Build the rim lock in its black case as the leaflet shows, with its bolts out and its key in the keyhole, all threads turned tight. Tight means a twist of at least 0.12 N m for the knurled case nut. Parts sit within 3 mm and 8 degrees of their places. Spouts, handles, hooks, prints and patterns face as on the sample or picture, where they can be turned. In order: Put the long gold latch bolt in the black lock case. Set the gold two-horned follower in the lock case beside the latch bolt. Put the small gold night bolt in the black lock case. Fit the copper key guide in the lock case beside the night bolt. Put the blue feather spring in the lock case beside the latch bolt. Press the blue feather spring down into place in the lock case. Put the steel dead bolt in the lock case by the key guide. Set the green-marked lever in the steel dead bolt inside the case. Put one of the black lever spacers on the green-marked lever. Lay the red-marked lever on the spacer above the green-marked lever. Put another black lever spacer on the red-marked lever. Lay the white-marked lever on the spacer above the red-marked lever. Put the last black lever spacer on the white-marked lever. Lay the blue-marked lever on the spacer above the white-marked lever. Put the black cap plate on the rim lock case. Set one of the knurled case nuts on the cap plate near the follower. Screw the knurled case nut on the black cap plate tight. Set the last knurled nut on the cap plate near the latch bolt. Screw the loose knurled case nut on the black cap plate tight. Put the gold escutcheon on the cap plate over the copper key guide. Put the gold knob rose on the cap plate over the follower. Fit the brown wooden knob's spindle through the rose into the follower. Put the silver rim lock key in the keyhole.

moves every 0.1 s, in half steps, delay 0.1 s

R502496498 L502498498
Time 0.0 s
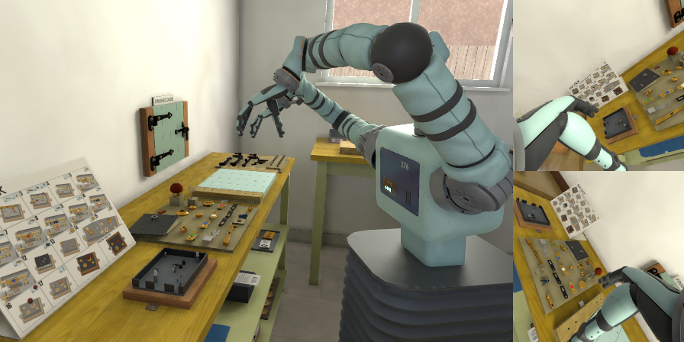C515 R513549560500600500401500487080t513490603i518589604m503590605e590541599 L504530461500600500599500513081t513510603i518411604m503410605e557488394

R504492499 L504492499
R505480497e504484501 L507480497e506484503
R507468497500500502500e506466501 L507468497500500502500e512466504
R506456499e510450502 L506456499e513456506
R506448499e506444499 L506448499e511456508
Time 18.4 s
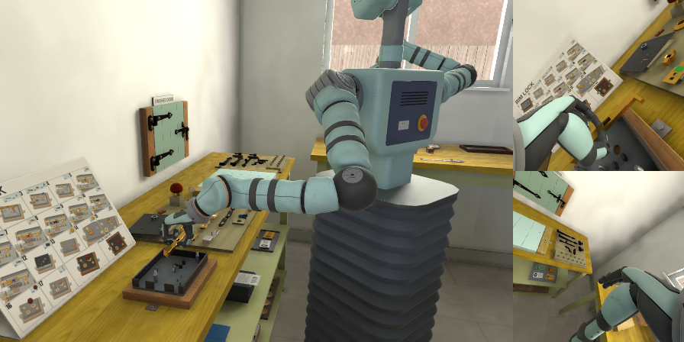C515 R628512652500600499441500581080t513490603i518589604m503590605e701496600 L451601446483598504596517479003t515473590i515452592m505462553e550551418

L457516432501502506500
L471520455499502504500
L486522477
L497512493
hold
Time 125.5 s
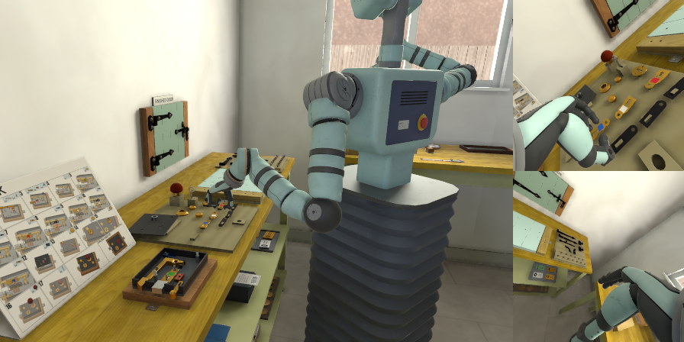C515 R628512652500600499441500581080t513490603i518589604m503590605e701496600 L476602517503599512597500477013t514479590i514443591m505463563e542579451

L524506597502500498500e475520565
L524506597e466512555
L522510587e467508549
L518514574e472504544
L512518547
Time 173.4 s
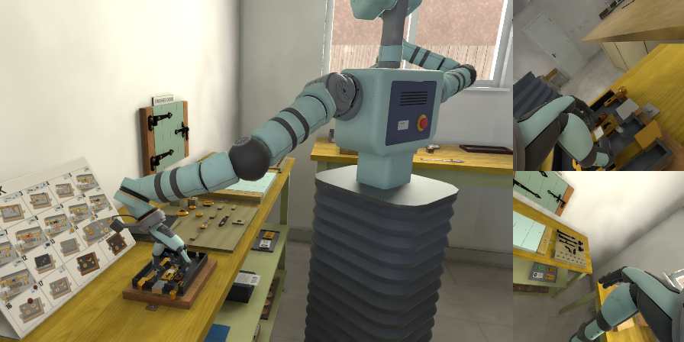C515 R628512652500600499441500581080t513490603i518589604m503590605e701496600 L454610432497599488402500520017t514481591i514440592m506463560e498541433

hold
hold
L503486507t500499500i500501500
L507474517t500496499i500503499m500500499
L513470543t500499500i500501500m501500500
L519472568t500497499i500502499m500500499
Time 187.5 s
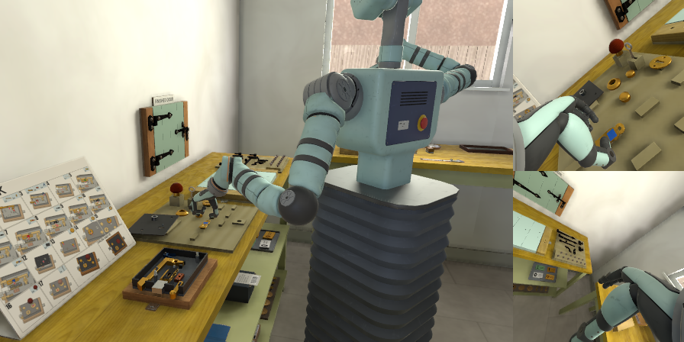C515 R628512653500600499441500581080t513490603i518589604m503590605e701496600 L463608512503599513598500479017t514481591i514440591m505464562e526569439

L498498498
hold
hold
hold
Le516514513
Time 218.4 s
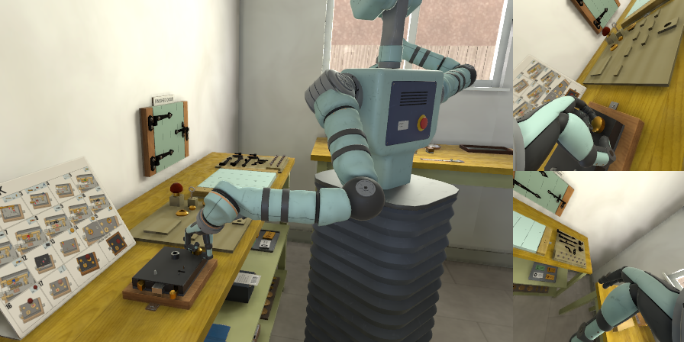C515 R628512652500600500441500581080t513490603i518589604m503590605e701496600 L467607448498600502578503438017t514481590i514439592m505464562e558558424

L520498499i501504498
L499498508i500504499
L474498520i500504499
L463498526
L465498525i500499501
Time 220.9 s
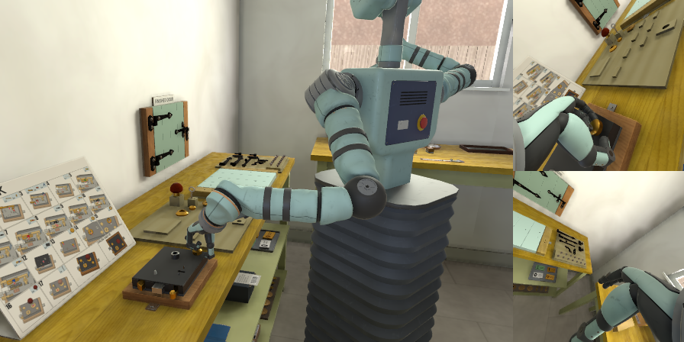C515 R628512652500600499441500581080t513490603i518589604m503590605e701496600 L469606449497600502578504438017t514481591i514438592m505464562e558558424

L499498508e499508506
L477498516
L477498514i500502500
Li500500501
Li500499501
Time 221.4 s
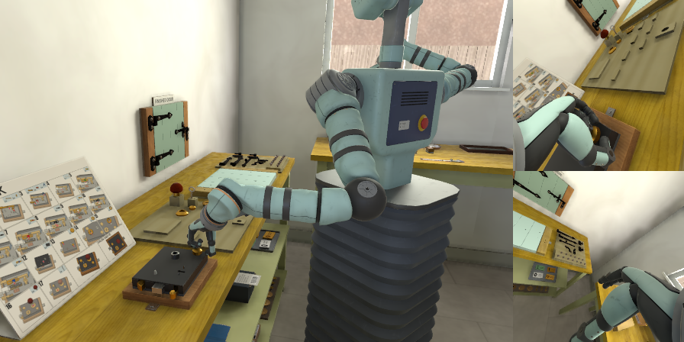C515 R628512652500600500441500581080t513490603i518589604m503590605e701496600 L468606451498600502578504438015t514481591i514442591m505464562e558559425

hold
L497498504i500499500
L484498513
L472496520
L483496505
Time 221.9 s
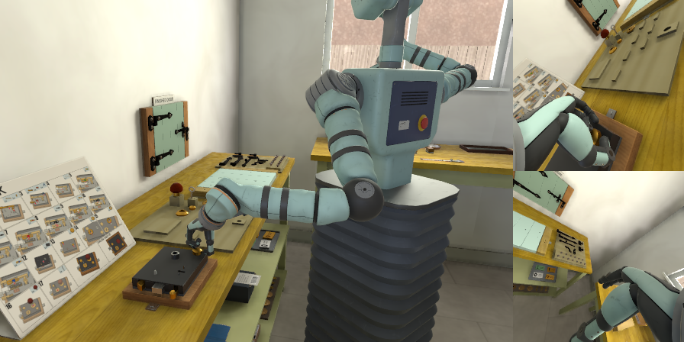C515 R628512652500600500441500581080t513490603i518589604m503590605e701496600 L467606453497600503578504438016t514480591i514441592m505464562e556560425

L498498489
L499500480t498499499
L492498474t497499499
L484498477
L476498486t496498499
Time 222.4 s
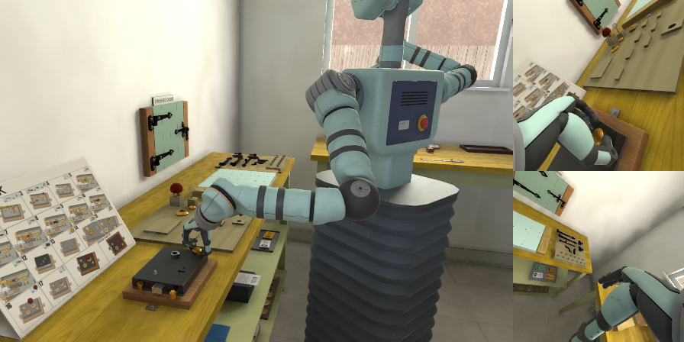C515 R628512653500600499441500581080t513490603i518589604m503590605e701496600 L465606452497600502578504438017t517481591i514441592m505464562e554559424

L470500495t496497499
L473498504t498497498
L499498496
L526498480e528498501
L537498472t501500500
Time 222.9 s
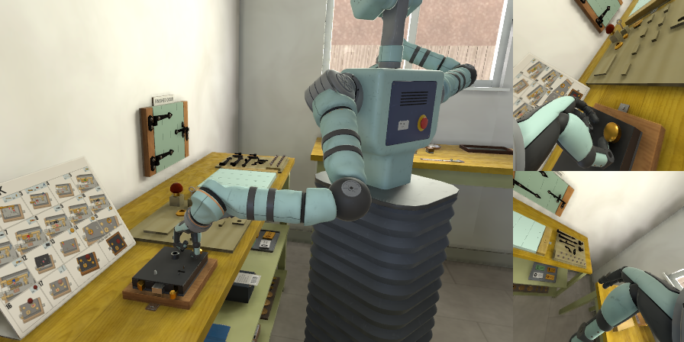C515 R628512652500600500441500581080t513490603i518589604m503590605e701496600 L461606448498600503578503438015t512480590i514441592m505464562e551558423

L535498475t502501501
L518498491
L498500510
L496500524
L504498527
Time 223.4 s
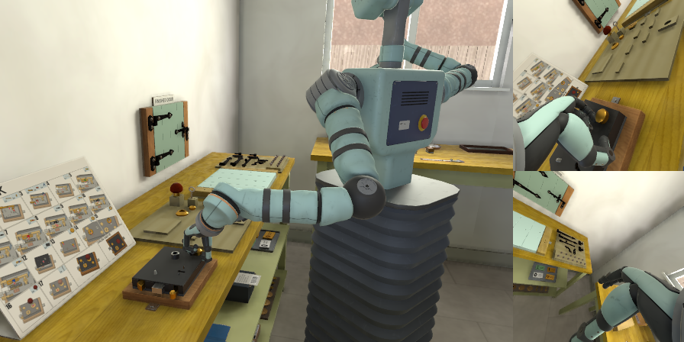C515 R628512652500600500441500581080t513490603i518589604m503590605e701496600 L467606444497600503578504438016t514480590i514440592m505464562e556558423

L512498522i500502499
L520498515
L523498506
L520498499i501504499
L499498506
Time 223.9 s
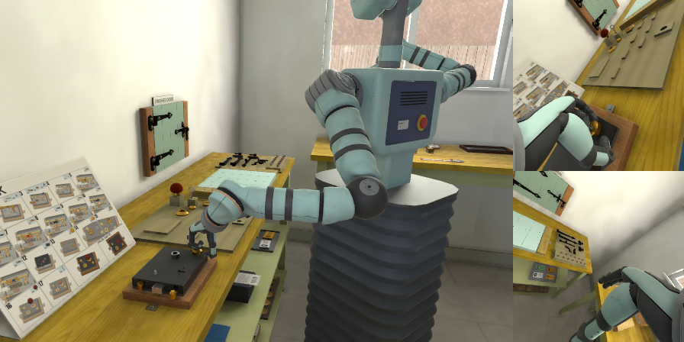C515 R628512653500600499441500581080t513490603i518589604m503590605e701496600 L470606449497600502578504438017t514480591i514438592m505464562e560558424

L475498518i501505498
L463498526500500500500i500503499
L465498527i500499500e466514509
L482496509
L498496489
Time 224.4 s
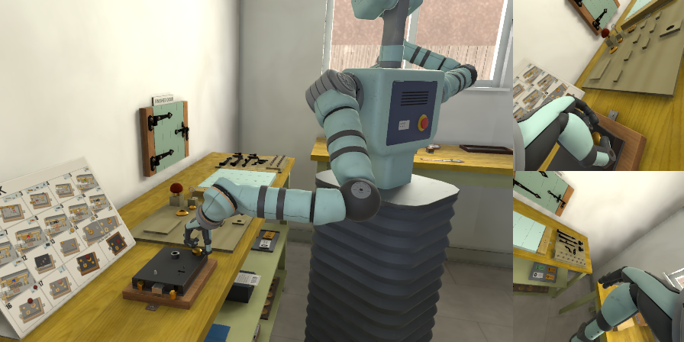C515 R628512652500600500441500581080t513490603i518589604m503590605e701496600 L466606453498600502578503438015t514481591i514443591m505464562e554560425

L500498478
L494498475t497499499
L483500479t496498499
L476500486t495498499
L470498495
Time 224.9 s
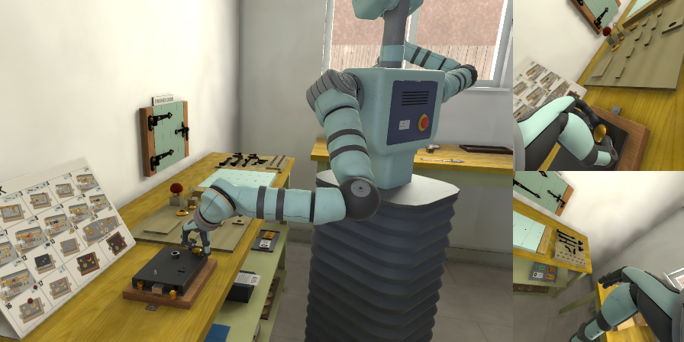C515 R629512652500600499441500581080t513490603i518589604m503590605e701496600 L465606450497600502578504438017t516482591i515441591m505464562e554559424

L473498504t497497498
L499498496
L526498480t500498499
L537498472t502500500
L535498473t502501501e533496499
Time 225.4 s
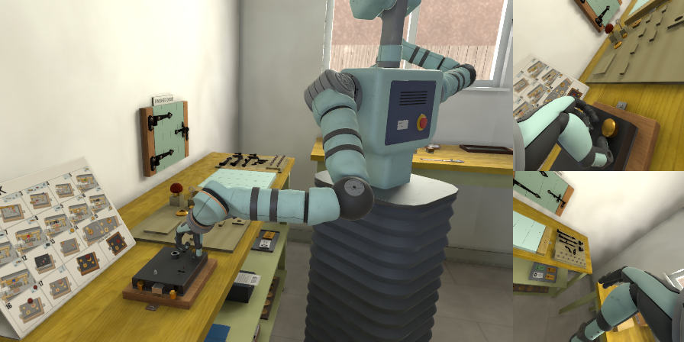C515 R627512652500600499441501581080t513490603i518589604m503590605e701496600 L463606447498600502578503438015t511479589i515441591m505464562e553558423

L517498493t502501501
L498500512
L496500524i500501500
L504498527
L514498523i500502500
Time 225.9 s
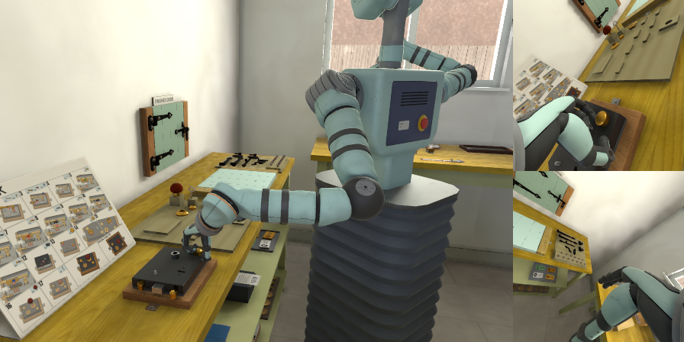C515 R628512652500600500441500581080t513490603i518589604m503590605e701496600 L467606446497600502578504438016t513480590i514440591m505464562e556558424

L520498515
L523498506
L520498499i500504499
L499498506i501505499
L477498516i501505499
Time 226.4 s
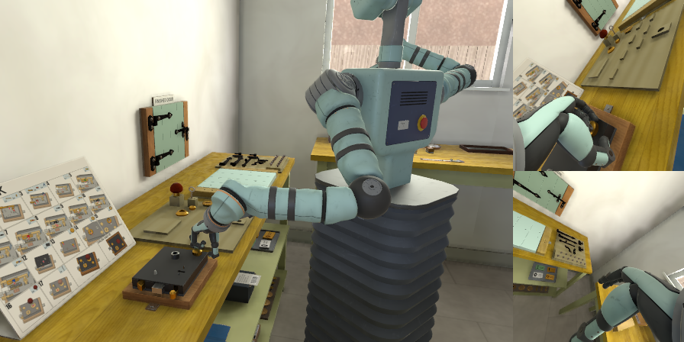C515 R628512653500600499441500581080t513490603i518589604m503590605e701496600 L471606449497600502578503438017t513480590i514438592m505464562e561558425

L477498514
Li500499500
hold
hold
L486496514
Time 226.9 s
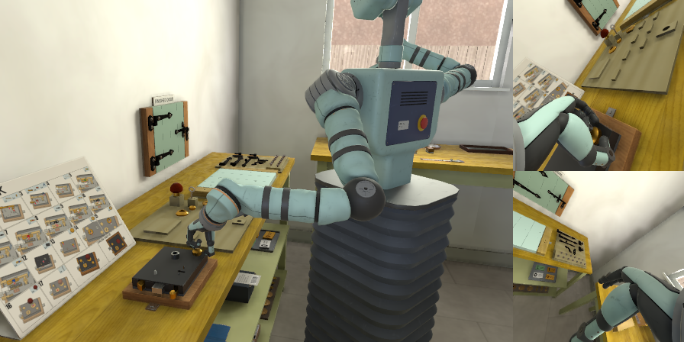C515 R628512652500600500441500581080t513490603i518589604m503590605e701496600 L468606452497600502578503438015t514480590i514442592m505464562e557559425

L472496522e472512508
L481498507
L496498489
L500498478
L494500473
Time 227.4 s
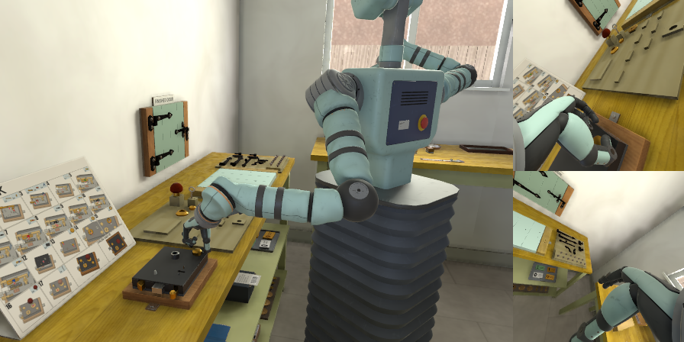C515 R628512653500600499441500581080t513490603i518589604m503590605e701496600 L465606454497600502578504438016t517480591i514441592m505464562e554560425

L484500475t495499499
L474500484t493498499
L468500495t494498498
L473500502t496497498
L499498496t499498499
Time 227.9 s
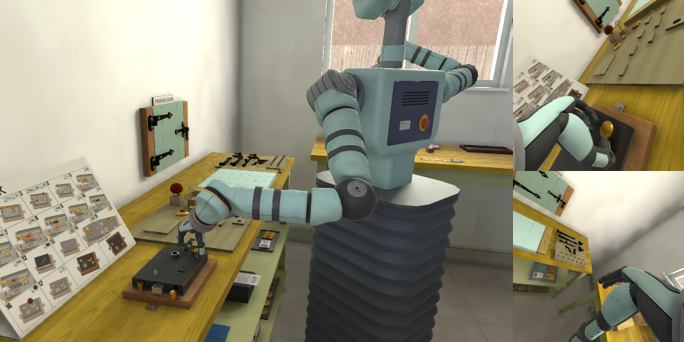C515 R629512652500600500441500581080t513490603i518589604m503590605e701496600 L462606448497600503578504438017t512481591i514441592m505464562e551559424

L525498482t501499500
L537498472t503500501
L535498473t503501501
L517498493e518502503
L498498512
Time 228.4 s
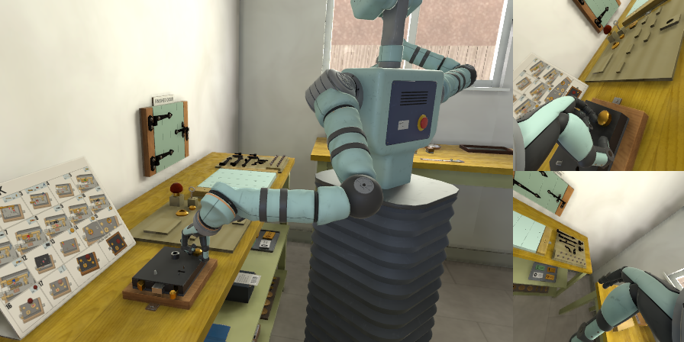C515 R628512652500600499441500581080t513490603i518589604m503590605e701496600 L467606444497600502578504438016t513480590i514440592m505464562e556557423

L496500522
L504498527
L514498525
L522498516i500502499
L523498506
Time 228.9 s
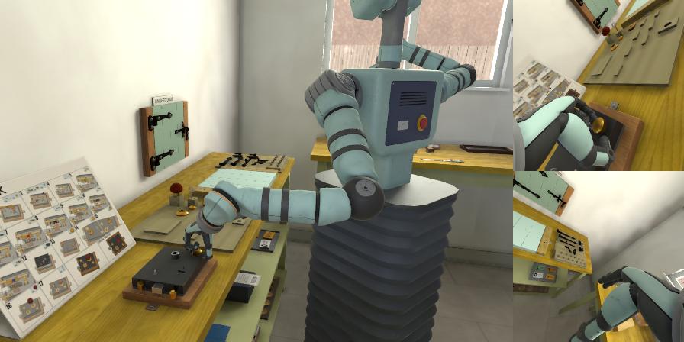C515 R628512652500600500441500581080t513490603i518589604m503590605e701496600 L467606448497600502578503438017t514480591i514439592m505464562e558558424

L520498499i501504499
L499498506
L477498518i501507498
L465496527
L465498527i499500500e466514509
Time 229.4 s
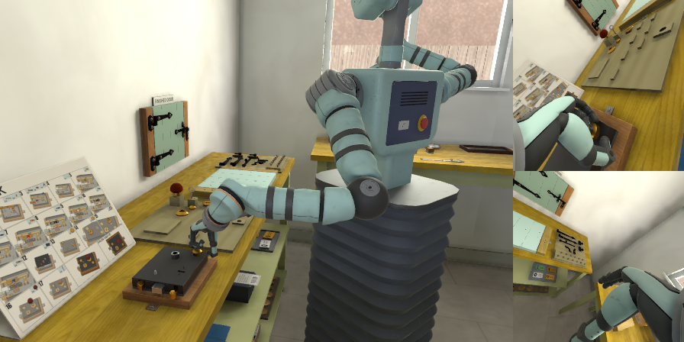C515 R628512652500600499441500581080t513490603i518589604m503590605e701496600 L470606450497600502578503438016t514481591i514441592m505464562e558559425

L480498509i500498501
L497498491
L499498482t498497499
L492498476
L484498477t496498499
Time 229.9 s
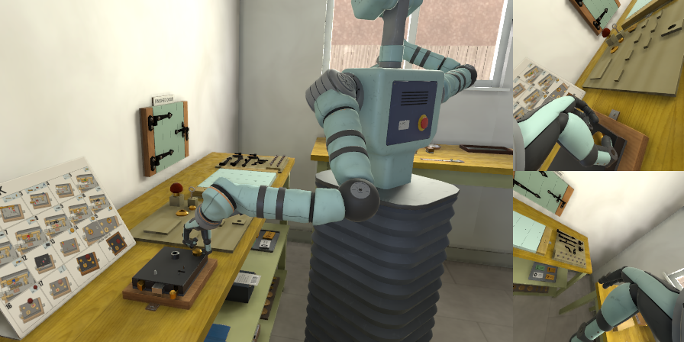C515 R628512652500600499441500581080t513490603i518589604m503590605e701496600 L466606452497600502578504438017t517482591i514441592m505464562e555560425

L477498482t494498498
L472498487t492497498
L469498489
L485500481t487494497
L505502470t484492496
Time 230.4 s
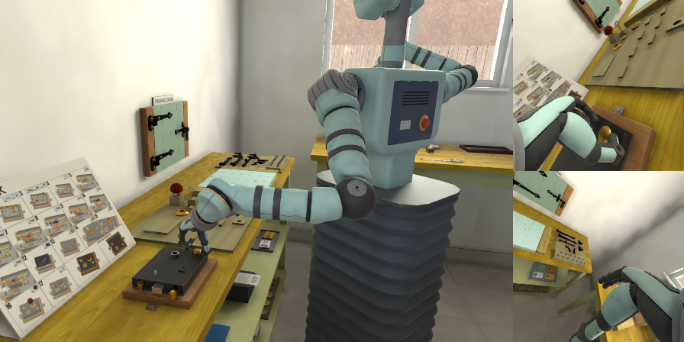C515 R630512653499600499441500581080t513490603i518589604m503590605e701496601 L463606450497600502579504438021t527485592i514441592m505464562e551559424

L520502467t485492495
L529502474t495497498
L519496495t501501501
L504494513t504503503e499508506
L502496523
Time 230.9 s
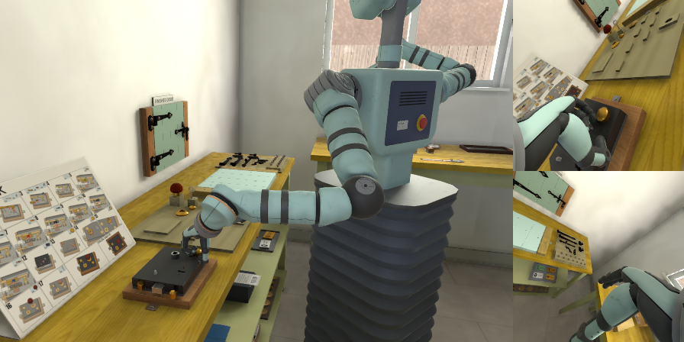C515 R627512652500600500441500581080t513490603i518589604m503590605e701496600 L467607444497600502578504438013t510478588i514441592m505464562e557557423

L504498525
L510498524i500502499
L519498517
L525496508i500504499
L522498502
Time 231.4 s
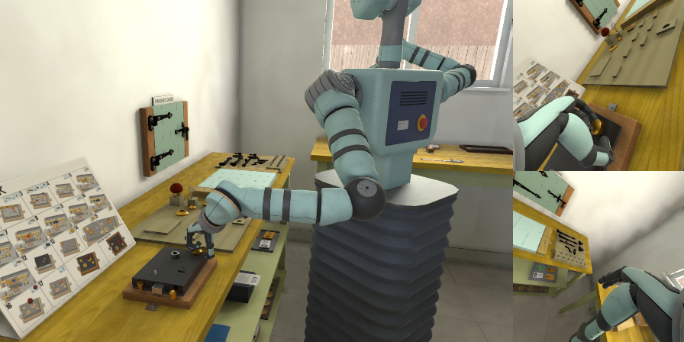C515 R628512652500600500441500581080t513490603i518589604m503590605e701496600 L469606449497600502578503438017t514481591i513438592m505464562e559558424

L501498506i501506498
L479498515
L478498512
Li500499500
Li500498501
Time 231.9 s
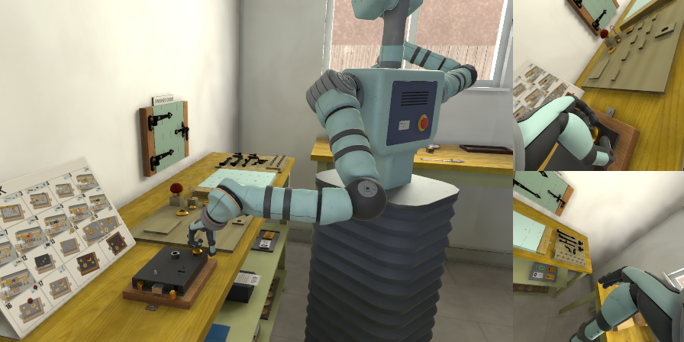C515 R628512652500600500441500581080t513490603i518589604m503590605e701496600 L469606451497600502578503438015t514481591i514443591m505464562e558559425

hold
L500496502500498500500
L495498495500484500500
L488498488500470500500
L488498486500462500500e512522524
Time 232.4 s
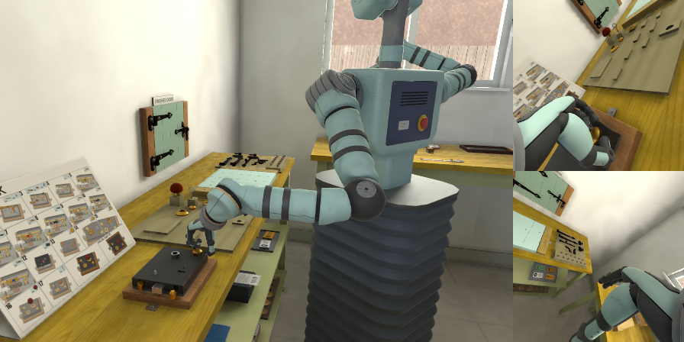C515 R628512652500600499441500581080t513490603i518589604m503590605e701496600 L468606451497600502581503442016t514480591i514441592m505464562e558560425

L492496488498462500500e515526529
L495496493498462500500
L498496500500464500500
L500498500500478500500
L500498500
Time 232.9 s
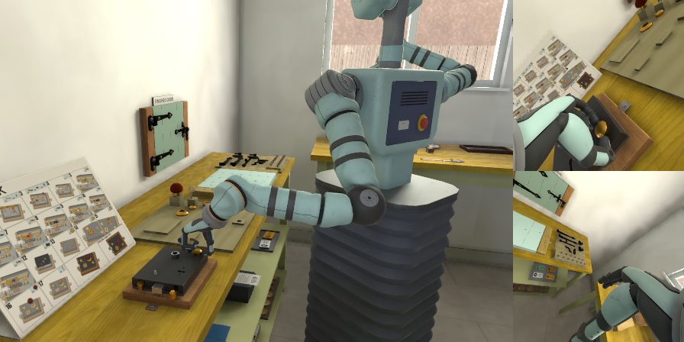C515 R628512652500600499441500581080t513490603i518589604m503590605e701496600 L466606449497600501596503474016t514480591i514441592m505464562e561566432

hold
hold
Lt500497500i500503500
Lt500495500i500505500
hold
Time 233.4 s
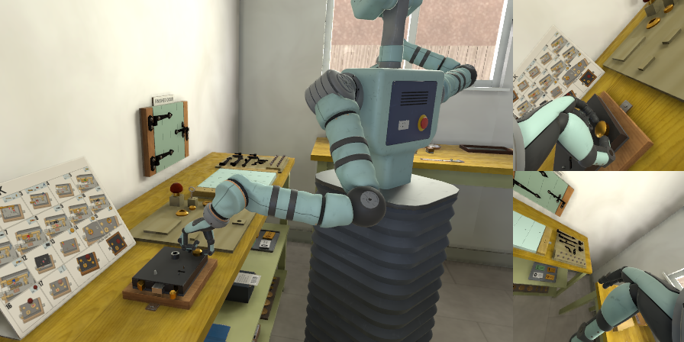C515 R628512652500600500441500581080t513490603i518589604m503590605e701496600 L466606448497600501597503477014t514480591i514442592m505464562e562566433

Li501505500
Lt500498498i500503498
Lt501491495i502510494m500500498
Lt502483491i503517490m500500497
Lt503482491i504517490
Lt503480491i503519490m500500497
Li502519489m500500497
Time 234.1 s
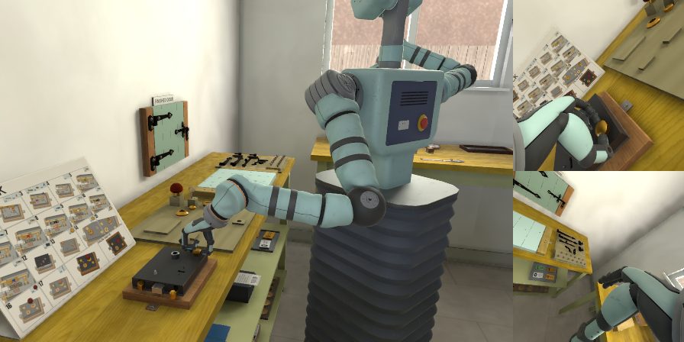C515 R628512652500600500441500581080t513490603i518589604m503590605e701496600 L466606448497600501597503477009t513476590i517446591m505463560e562566433

Lt503482491i504517490
Lt503480489i504519488m500500497
hold
L498500502500502500500m500500497
L498500502500516500500
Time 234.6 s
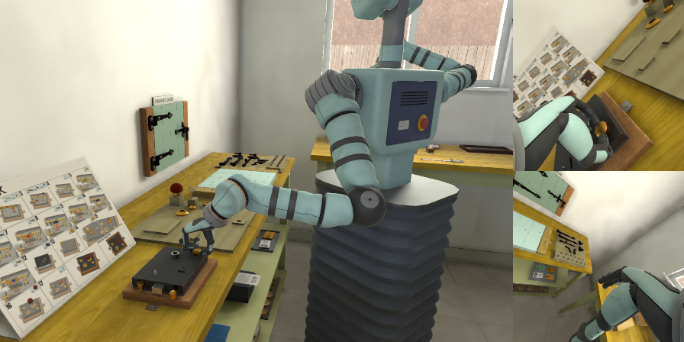C515 R628512652500600499441500581080t513490603i518589604m503590605e701496600 L466606448497600501597503476009t514476591i515446592m505463556e562566433

L498500502500532500500
L498500502500538500500m500499498
L498500502500540500500
L499500504500540500500e481480479
L499500504500538500500
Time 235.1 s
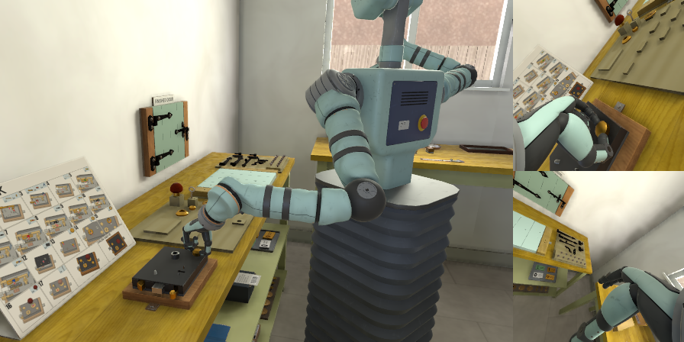C515 R628512652500600500441500581080t513490603i518589604m503590605e701496600 L466606449497600502585503448009t514476591i515446592m505462553e558560425

L499500504500538500500
L501500504500540500500
L501500504500540500500
L501500504500540500500
L503500505498540500500
